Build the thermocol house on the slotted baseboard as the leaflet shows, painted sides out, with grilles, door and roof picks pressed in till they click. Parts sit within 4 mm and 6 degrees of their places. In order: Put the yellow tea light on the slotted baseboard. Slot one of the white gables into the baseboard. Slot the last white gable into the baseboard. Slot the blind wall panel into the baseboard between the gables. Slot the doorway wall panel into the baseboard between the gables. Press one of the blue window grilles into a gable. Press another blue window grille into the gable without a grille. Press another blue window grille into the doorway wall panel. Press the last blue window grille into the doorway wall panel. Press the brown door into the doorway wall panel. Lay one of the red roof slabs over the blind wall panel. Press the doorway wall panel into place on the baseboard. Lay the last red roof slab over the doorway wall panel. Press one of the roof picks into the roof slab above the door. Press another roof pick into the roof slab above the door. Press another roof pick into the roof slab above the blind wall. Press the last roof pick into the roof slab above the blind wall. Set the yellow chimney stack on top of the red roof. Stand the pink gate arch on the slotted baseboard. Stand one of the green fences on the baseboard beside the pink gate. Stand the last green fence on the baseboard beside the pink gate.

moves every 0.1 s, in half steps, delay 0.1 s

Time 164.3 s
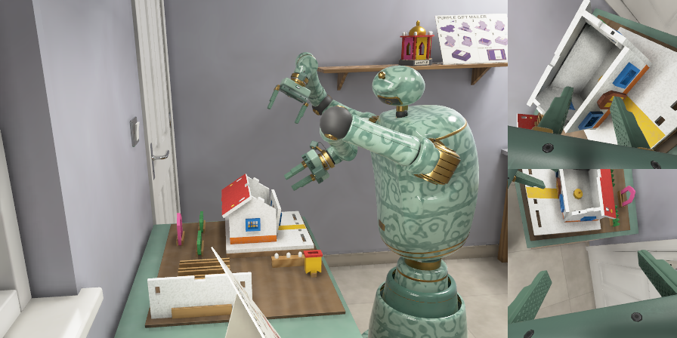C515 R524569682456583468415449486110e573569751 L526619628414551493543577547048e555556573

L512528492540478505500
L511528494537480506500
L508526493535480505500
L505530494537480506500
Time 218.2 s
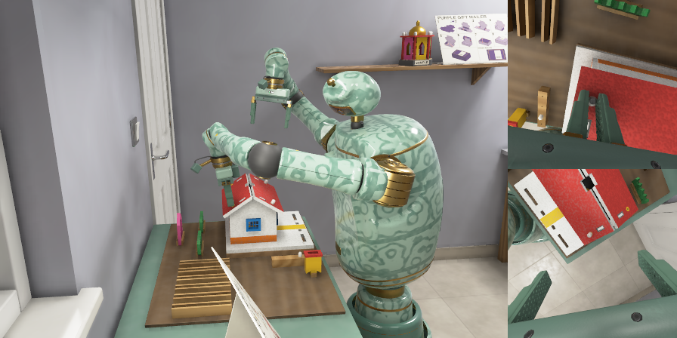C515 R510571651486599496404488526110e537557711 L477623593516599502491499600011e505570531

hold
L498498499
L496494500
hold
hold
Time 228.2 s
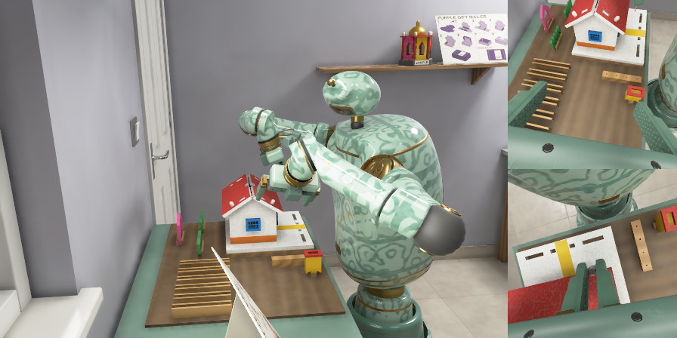C515 R521607599537593505495508400011e498571668 L514595525478569569597520512110e581584449

R466466546504542495500
R467474540505538494500
R461478542507538494500
R455480546508542493500
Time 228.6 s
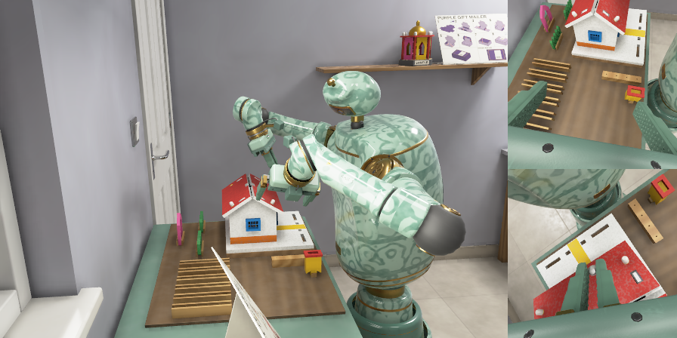C515 R513600609541591496464512407011e503569680 L514595525478569569597520512110e581584449

R453484545508540493500
R455488541508538493500
R453494540509538491500
R448498542509540491500
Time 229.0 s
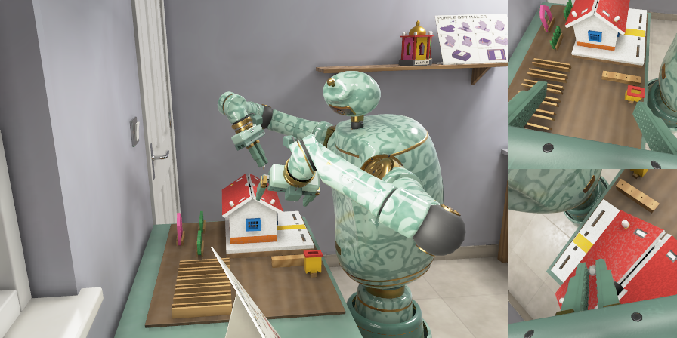C515 R502598618545589488439521423011e508569688 L514595525477569569597520512110e581584449

R445500543507540490500
R445504543508538488500
R435512547511542485500
R423520553513550482500
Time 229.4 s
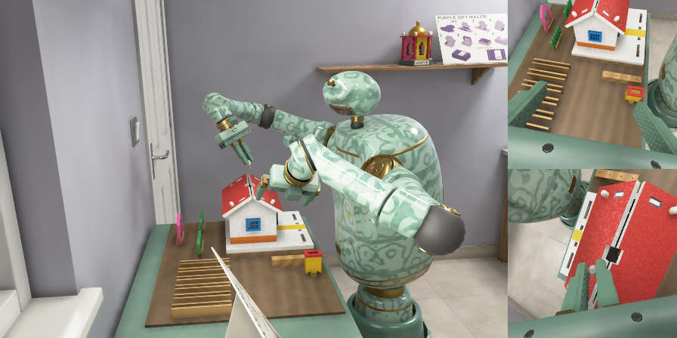C515 R489599629549585479421532448011e510570692 L514595525477569569597520512110e581584449

R418528555514550480500
R421532554514548480500
R429542549513544482500
R445550543512536483500
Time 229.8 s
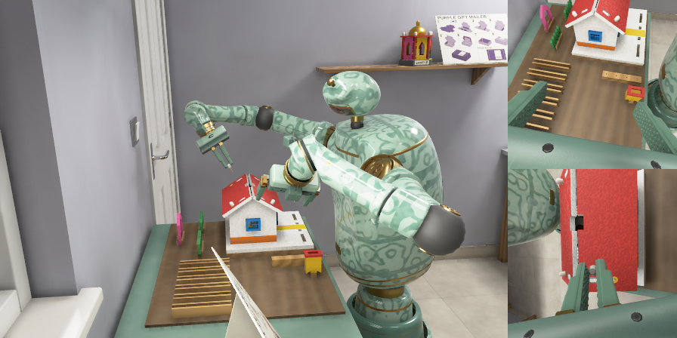C515 R473605639552580469414547479011e509571691 L514595525477569568597520512110e581584449

R477548527509522491500
R504538511503510497500
R512522503
hold
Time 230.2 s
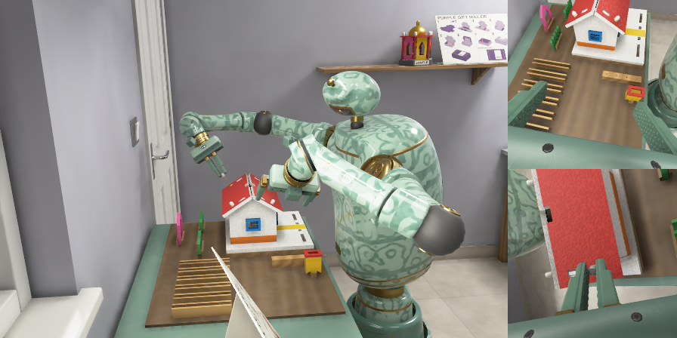C515 R469615644552578465416554494011e508577692 L514595525478569569597520512110e581584449

hold
R501498498
hold
hold
R505504502502498496500
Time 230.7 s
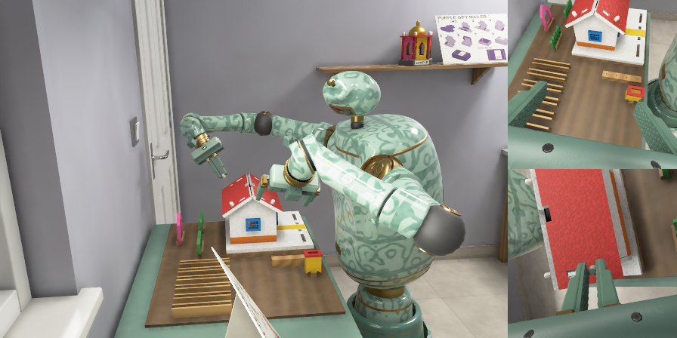C515 R469615644552578465416553494011e508577692 L514595525478569569597520512110e581584449

R509510504504498495500
R510512502504498495500
R507510503502498495500
R505506502
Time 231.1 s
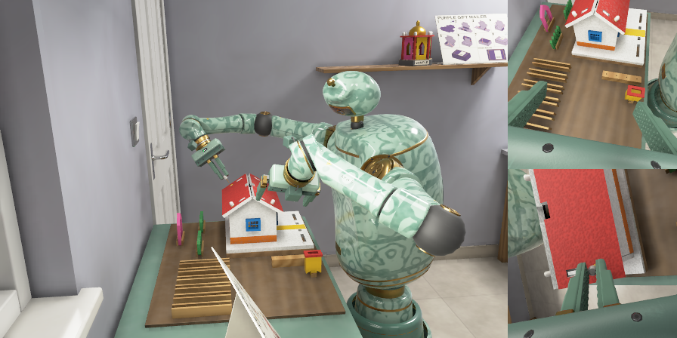C515 R471617645555577468418557494011e508577691 L514595525478569569597520512110e581584449

hold
hold
hold
hold
R502502501
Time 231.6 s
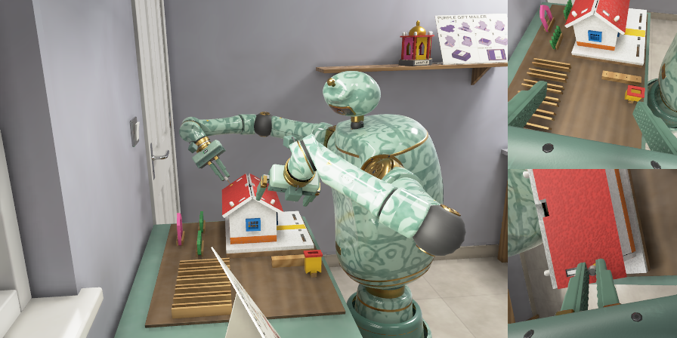C515 R471617645556577468418557494011e508577691 L514595525478569569597520512110e581584449

R508510501
R514518502
R517522501
R515520500
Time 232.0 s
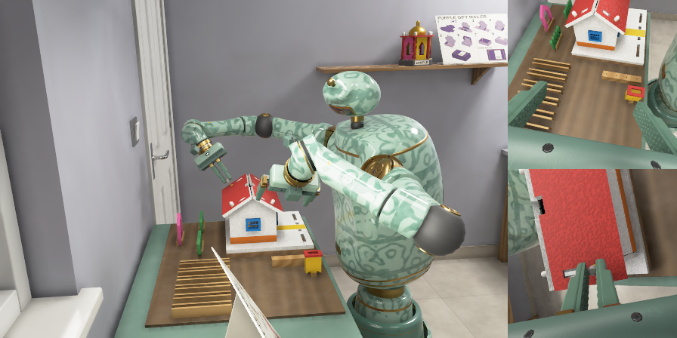C515 R474621645556577468418557494011e509580694 L514595525478569569597520512110e581584449

R511514500
R508510501
R506506501
R504506500
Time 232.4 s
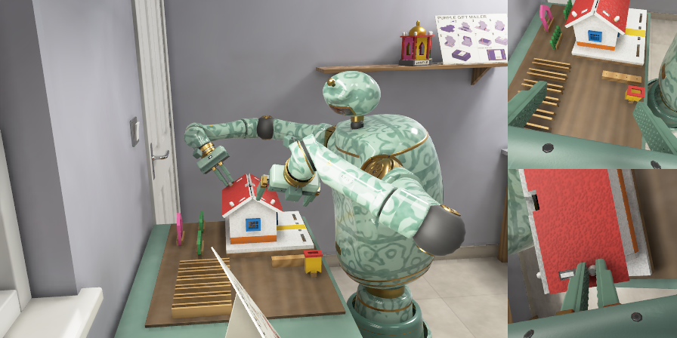C515 R475623645556577468418557494011e510581695 L514595525478569569597520512110e581584449

hold
hold
R500500500
R497496501
hold
